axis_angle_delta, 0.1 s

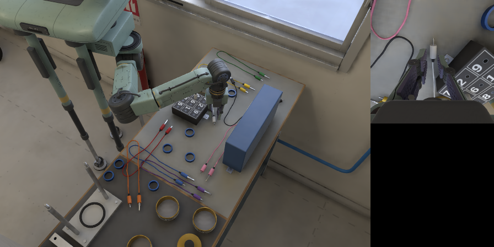R 662 -137 937, 0 -1 -100, -95 -32 1, 21. Base. Camera 808 -895 1963, -20 54 -82, 95 31 -3

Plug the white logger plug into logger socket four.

position: 0.0 0.0 -1.6; rotation: 0.01 -0.93 -0.36 0.1
